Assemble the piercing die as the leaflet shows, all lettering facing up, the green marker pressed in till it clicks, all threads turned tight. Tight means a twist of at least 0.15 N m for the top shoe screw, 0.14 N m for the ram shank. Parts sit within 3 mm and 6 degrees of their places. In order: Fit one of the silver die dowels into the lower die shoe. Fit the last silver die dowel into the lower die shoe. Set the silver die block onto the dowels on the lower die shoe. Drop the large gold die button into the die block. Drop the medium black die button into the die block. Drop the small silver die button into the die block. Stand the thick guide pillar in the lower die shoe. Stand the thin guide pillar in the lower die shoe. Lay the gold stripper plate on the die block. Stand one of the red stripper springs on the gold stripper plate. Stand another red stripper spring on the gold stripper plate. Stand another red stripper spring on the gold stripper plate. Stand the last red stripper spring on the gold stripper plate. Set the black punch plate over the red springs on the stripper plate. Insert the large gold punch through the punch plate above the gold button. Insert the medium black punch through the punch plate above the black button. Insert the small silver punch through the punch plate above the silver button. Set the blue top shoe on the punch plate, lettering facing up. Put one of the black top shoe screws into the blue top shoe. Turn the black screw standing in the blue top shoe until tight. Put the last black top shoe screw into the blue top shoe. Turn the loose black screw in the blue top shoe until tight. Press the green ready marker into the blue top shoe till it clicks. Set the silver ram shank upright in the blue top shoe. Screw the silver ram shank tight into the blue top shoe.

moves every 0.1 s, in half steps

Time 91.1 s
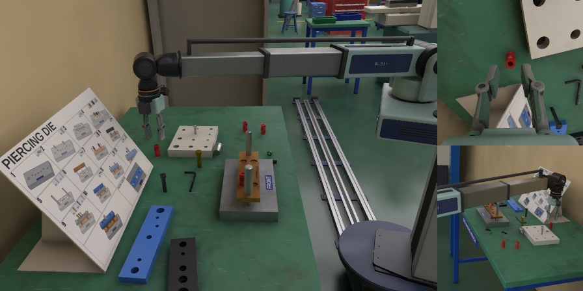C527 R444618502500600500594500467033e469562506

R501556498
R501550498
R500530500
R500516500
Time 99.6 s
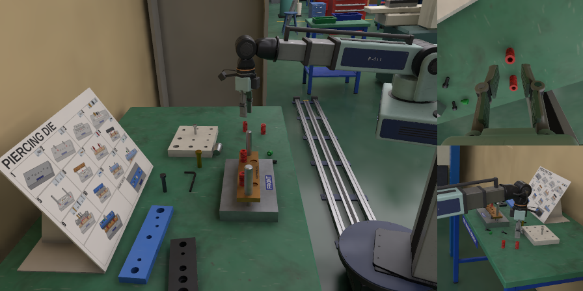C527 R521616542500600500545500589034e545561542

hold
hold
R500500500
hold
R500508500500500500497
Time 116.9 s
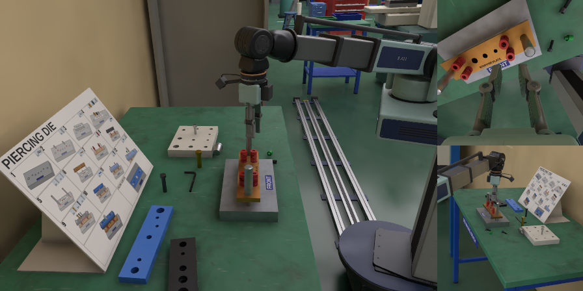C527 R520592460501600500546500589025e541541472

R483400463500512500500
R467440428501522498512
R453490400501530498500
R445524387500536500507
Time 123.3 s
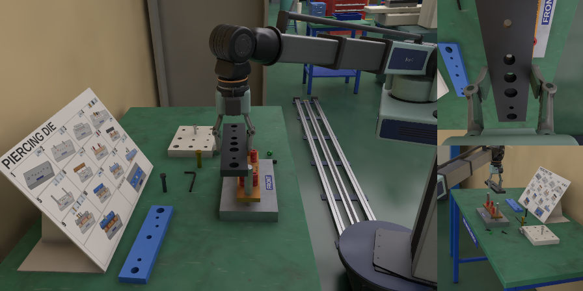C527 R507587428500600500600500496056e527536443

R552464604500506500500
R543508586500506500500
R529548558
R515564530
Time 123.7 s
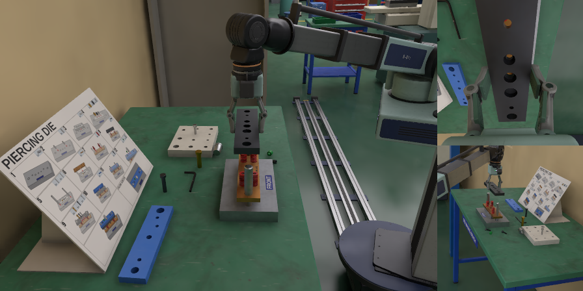C527 R515587444500600500600500492056e536536458

R507550511
hold
hold
R500490500
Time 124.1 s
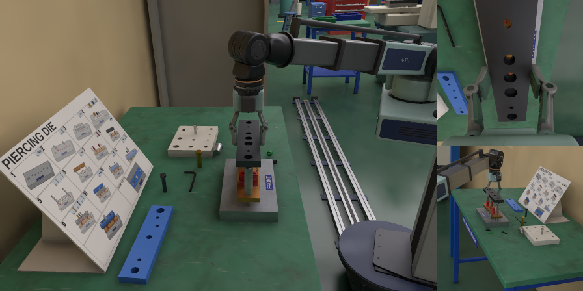C527 R516595445500600500600500492056e537543459

hold
hold
R502492501
R502496501
R502498501
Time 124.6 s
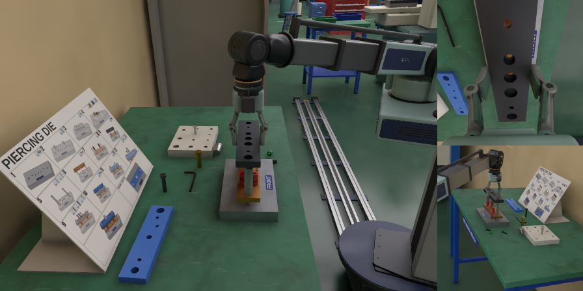C527 R516596445500600500600500492056e536543459

R502500501
R502500501
R502502501
R502502501
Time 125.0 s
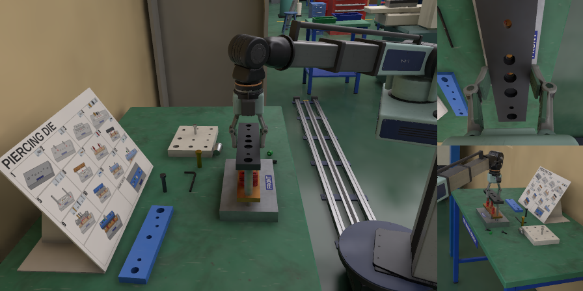C527 R516598445500600500600500492056e536545459

R502502501
R502500501
R502500501
R502498501
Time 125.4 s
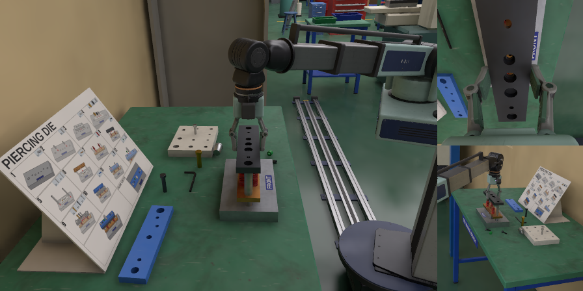C527 R516599445500600500600500492056e537546459

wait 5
R502488501
hold
hold
hold
R502504501
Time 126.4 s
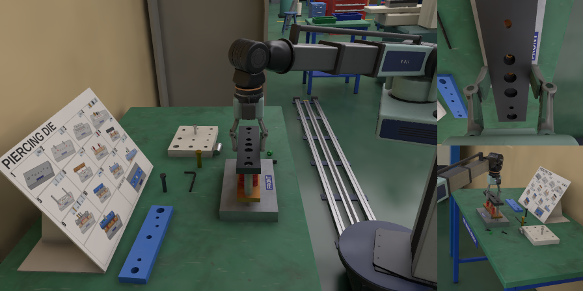C527 R516600445500600500600500492056e537547459

R502520501
R502530501
R502530501
R502520501
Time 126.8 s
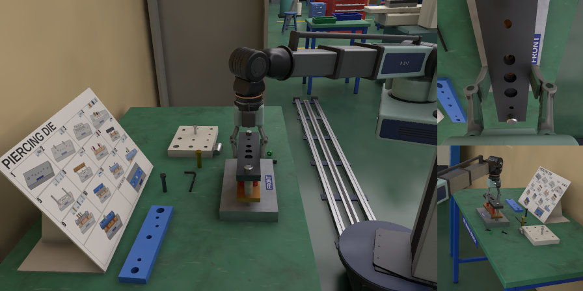C527 R516605445500600500600500492056e537552459

R502520501500500500512
hold
hold
hold
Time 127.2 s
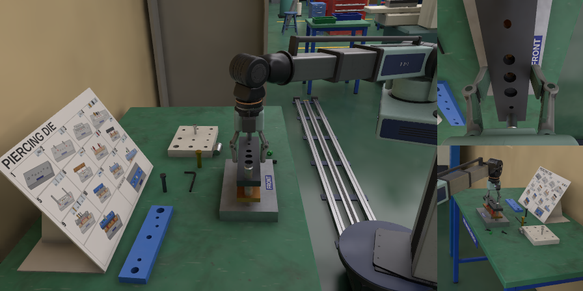C527 R516608445500600500600500492067e537554459

hold
hold
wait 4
R500502500
R498502499
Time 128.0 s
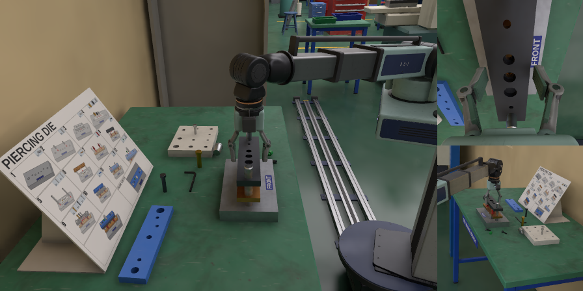C527 R516608445500600500600500492068e537554459

hold
hold
hold
R500478500
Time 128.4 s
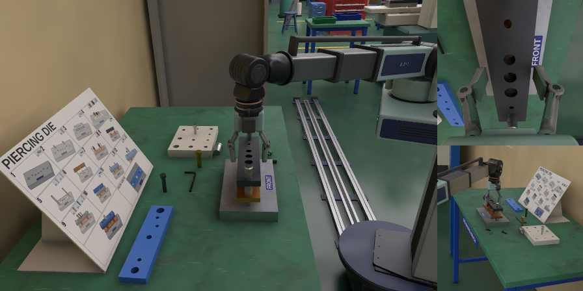C527 R516608445500600500600500492068e537554459

R497454503500500500496
R481434519
R461432540500500500488
R437460563
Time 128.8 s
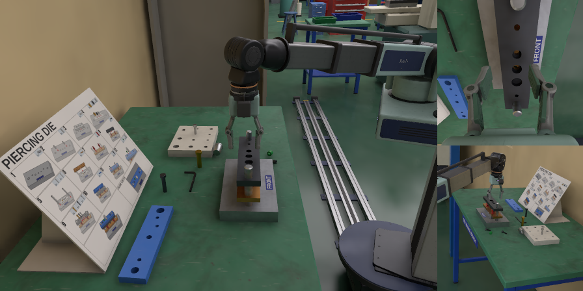C527 R512598449500600500600500492056e534547461

R421492579500500500494
R414518587
R409528588500500500493
R411528588
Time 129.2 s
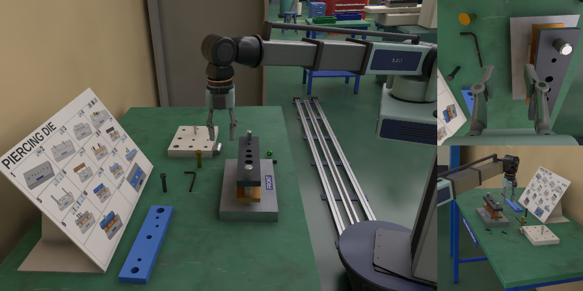C527 R497600464500600500600500492042e521547473

R411528588502500501494
R415536585
R421544577
R446552554
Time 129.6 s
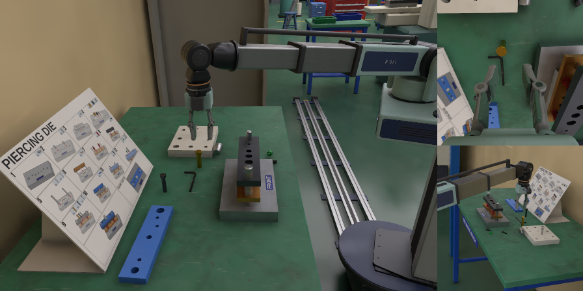C527 R483607478500600500600500492036e507552485

R472552528
R491538508
hold
R500504500
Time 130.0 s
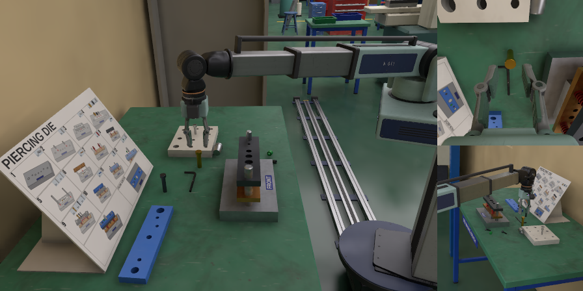C527 R480612480500600500600500492036e504558488

hold
hold
R501514498500500500497
R501528498
R501538498
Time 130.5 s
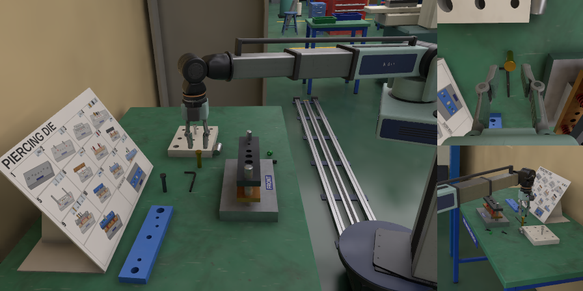C527 R481615480500600500600500492033e504560488

R500536500
R500522500
hold
hold
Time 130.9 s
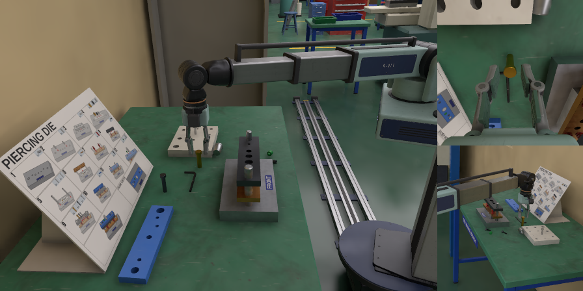C527 R481619480500600500600500492033e504564488

hold
R500500500500500500478
hold
hold
hold
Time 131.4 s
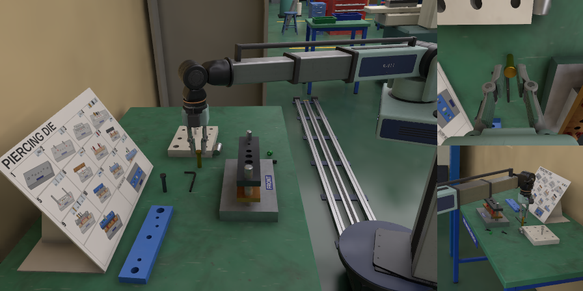C527 R481619480500600500600500492019e504564488

R500496500
R500476500
R501448498
R506414494
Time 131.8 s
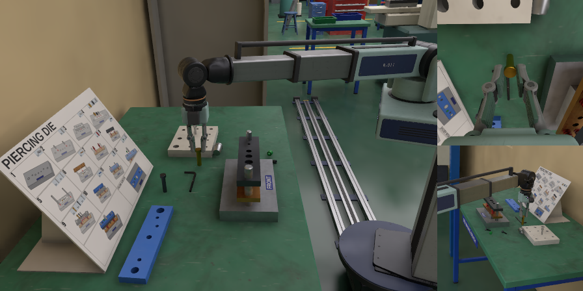C527 R480616480500600500600500492019e504561488

R513392485
R532396462
R550410439
R568432417
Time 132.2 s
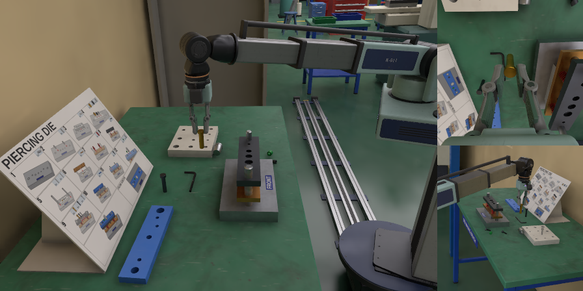C527 R485598475500600500600500492019e508546483

R575446407
R580454405
R579456404
R580456405
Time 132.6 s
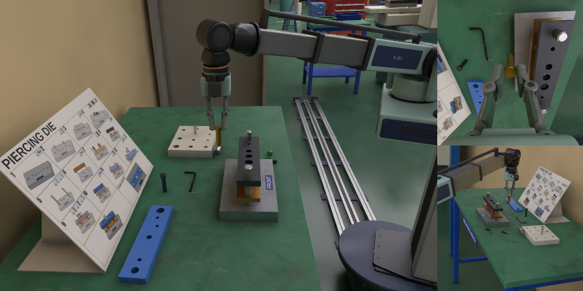C527 R498589458500600501600500492019e520538469

R579458404
R579468404
R574484411
R553512437
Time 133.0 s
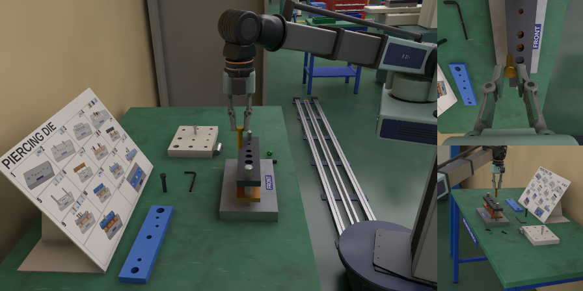C527 R512583442500600501600500492019e532533455

R528536467
R507536492
R501520498
hold
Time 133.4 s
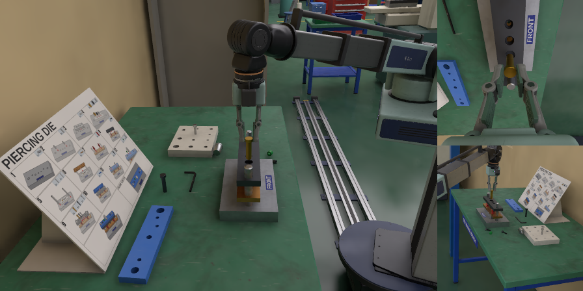C527 R515588438500600501600500492019e535537451

hold
hold
R500504500498500499500
R500508500
R500510500
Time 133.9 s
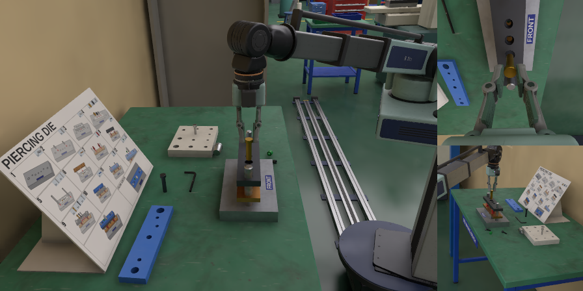C527 R515589438500600500600500492019e535538452

R500510500
R500510500
R500512500
R500514500
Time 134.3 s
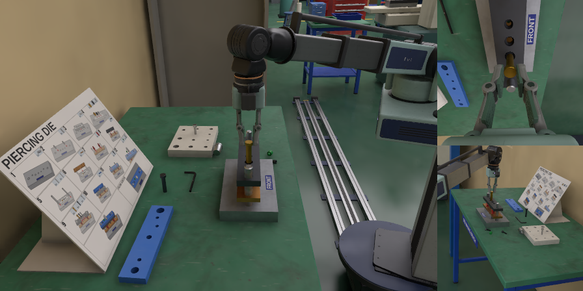C527 R515591438500600500600500492019e535539452

R500514500
R500512500
R500512500
R500512500
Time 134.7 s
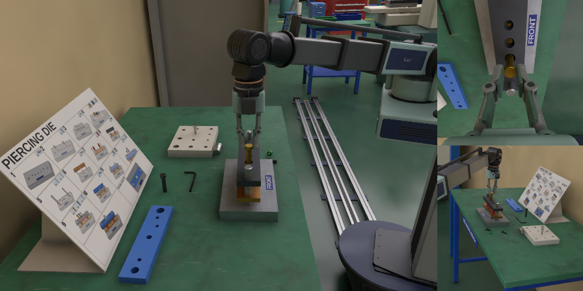C527 R515593438500600500600499492019e535542452

R500512500
R500512500
R500512500
R500514500
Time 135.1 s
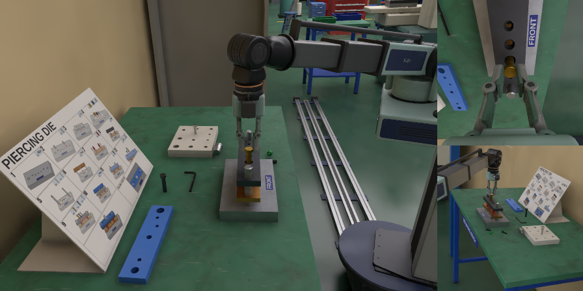C527 R515596438500600500600500492019e535543452

R500514500
R500514500
R500514500
R500512500
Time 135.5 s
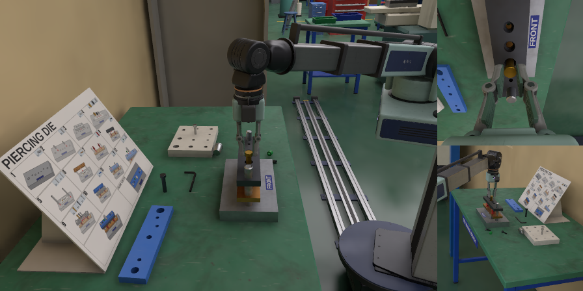C527 R515598438500600500600500492019e535546452

R500512500
R500512500
R500512500
R500512500
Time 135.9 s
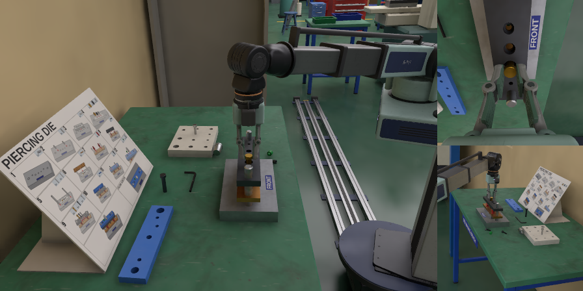C527 R515601438500600500600499492019e535548452

R500512500
R500514500
R500514500
hold
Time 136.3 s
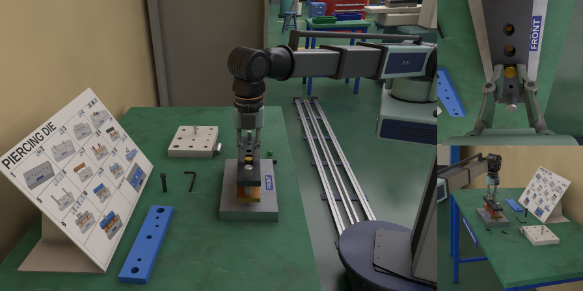C527 R515603438500600500600500492019e535550452

hold
hold
hold
R501500498502500501510
R501500498502500501508
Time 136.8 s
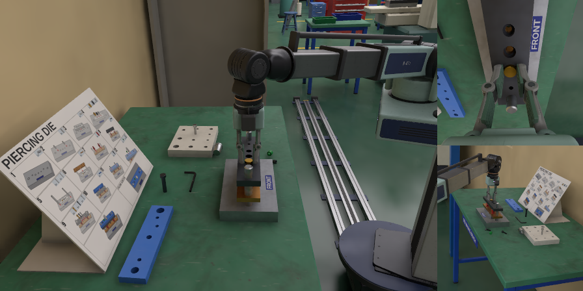C527 R515603438500600500600500492026e535550452

hold
hold
R499486502
R499460502
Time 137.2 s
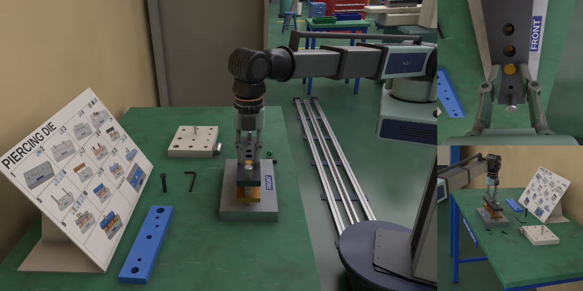C527 R515602438500600501600500492027e536550451

R477446505
R437454513
R397478518500500500503
R374504523
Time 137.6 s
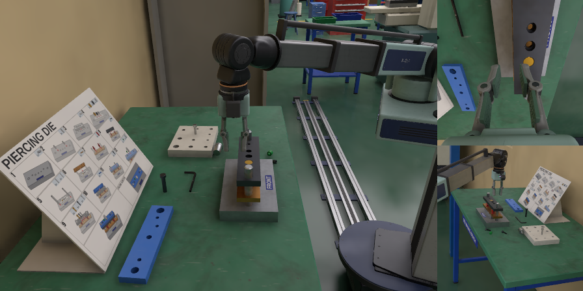C527 R504595440500600500600500492030e527543452

R367520525
R367528527
R365530526
R367530527
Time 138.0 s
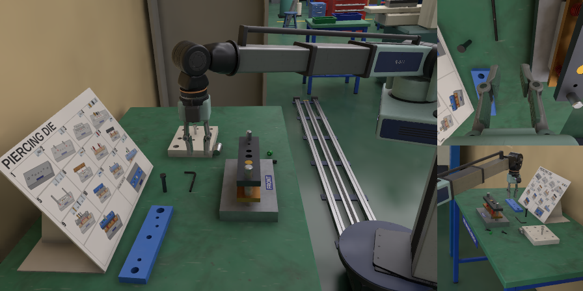C527 R481600444500600500600500492030e505546455

R367534525500500500503
R372538525
R396548520
R435556512
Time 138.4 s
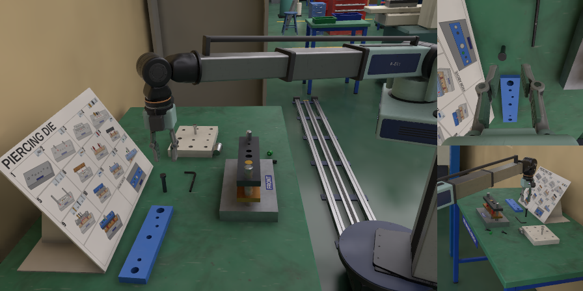C527 R460607448501600500600499492033e484552458

R473550506499500502500
R493530502
hold
R500502500
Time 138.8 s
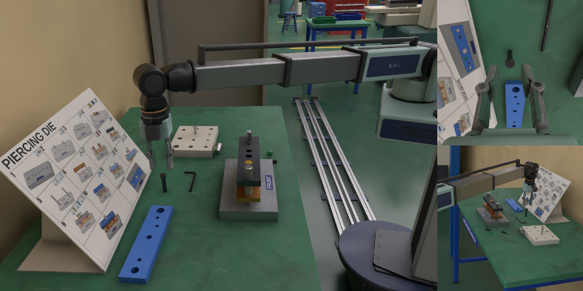C527 R458613449500600500600500492033e480558459

hold
hold
R500514500500500500497
R500528500
R500538500
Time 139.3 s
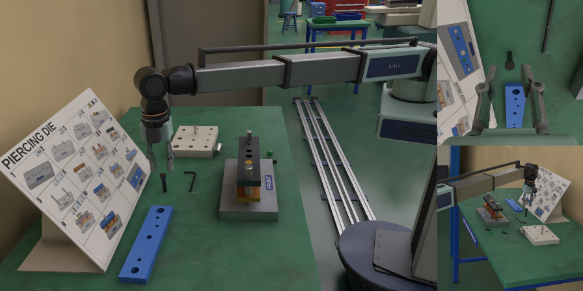C527 R458615449500600500600500492030e481559459

R500534500
R500524500
hold
hold
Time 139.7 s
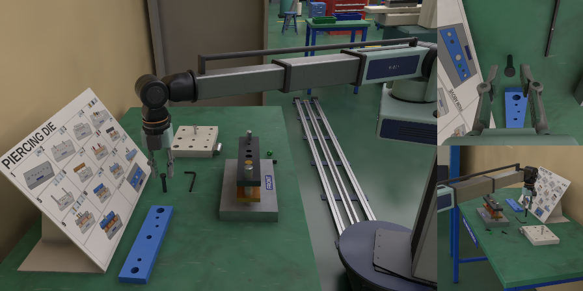C527 R458619449500600500600500492030e481564459

hold
hold
hold
R500500500500500500479
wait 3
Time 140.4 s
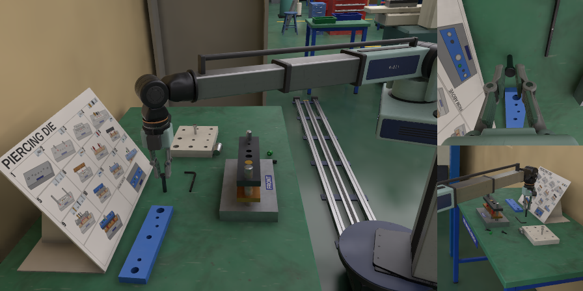C527 R458619449500600500600500492016e481564459

hold
hold
R500486500
R500460500
R506428500
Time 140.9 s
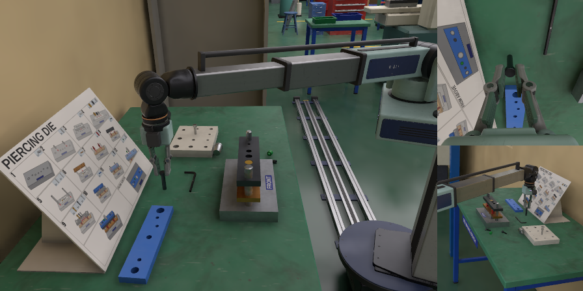C527 R458616449500600500600500492016e481562459

R517400499
R541392497
R575406496
R604426493
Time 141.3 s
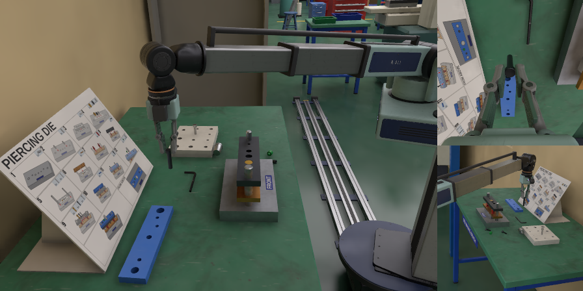C527 R466599448500600500600500492016e486546459

R621444492
R627450492
R629454493
R628456494
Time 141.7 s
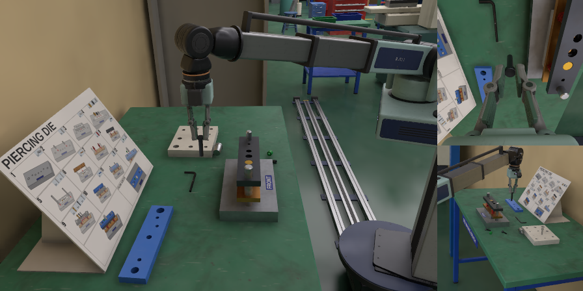C527 R488590447500600500600500492016e507538458

R629456493
R626462494
R627472492
R603496494
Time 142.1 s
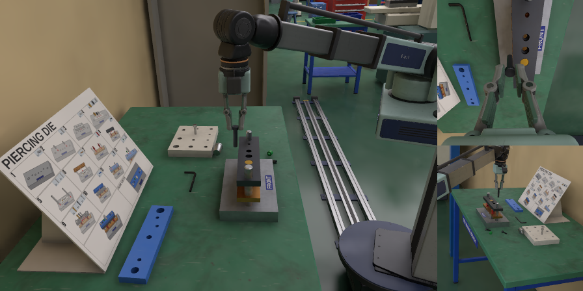C527 R510583445500600500600500492016e529533458

R565524496
R526538498
R505530497
hold
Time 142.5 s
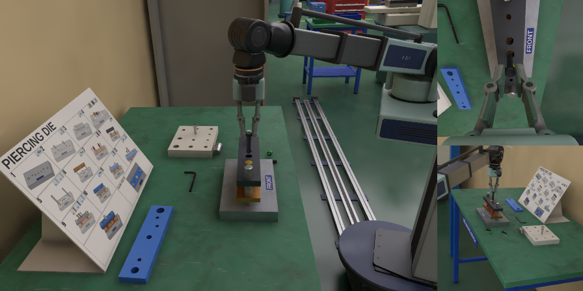C527 R516589445500600500600500492016e536537458

hold
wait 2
R500502500
R500506500503500499500
R500510500
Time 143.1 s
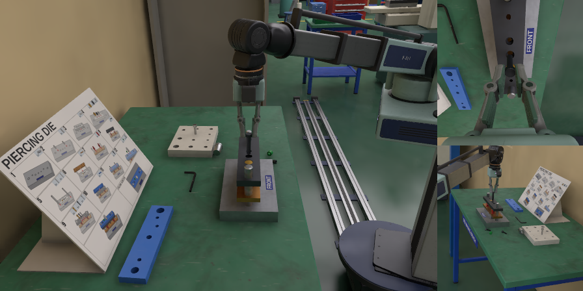C527 R516589445500600501600500492016e536538458

R500512500
R500512500
R502512501
R500514500
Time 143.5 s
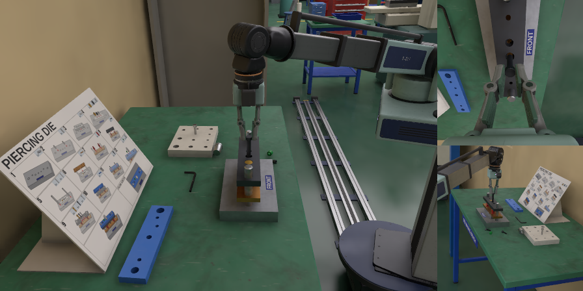C527 R516591445501600501600499492016e536539458

R500514500
R500514500
R500512500
R500512500
